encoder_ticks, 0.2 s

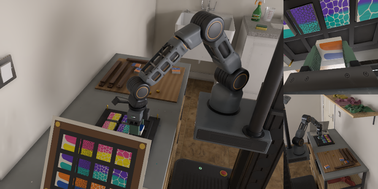R joints -41 32 101 -1 48 43, 415 303 72, 0 -1 -100, -3 -100 1, 51. Torso joints 489. Base. Camera 221 1071 737, 19 -82 -54, -97 -25 4
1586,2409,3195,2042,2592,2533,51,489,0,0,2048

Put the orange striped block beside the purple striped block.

1534,2472,3100,2046,2617,2565,41,489,0,0,2048
